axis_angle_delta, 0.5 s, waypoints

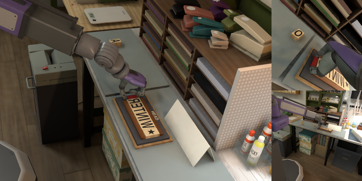R 627 -354 794, 0 -1 -100, 99 -16 0, 19, tips 15 19 122, 15 70 123, 6 36 86, -9 31 77, -18 32 69. Base. Camera 75 -1214 1613, 43 66 -61, 87 -49 8

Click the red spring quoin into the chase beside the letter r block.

position: -0.1 0.0 0.2; rotation: -0.51 0.81 0.29 0.2; gripper: 0.4; thumb: 0.0 0.4 -0.1; index: 0.0 -0.6 -0.1; middle: 0.0 -0.2 -0.5; ring: 0.0 -0.1 -0.5; little: 0.1 -0.1 -0.3
base: 0.0 0.0 0.0
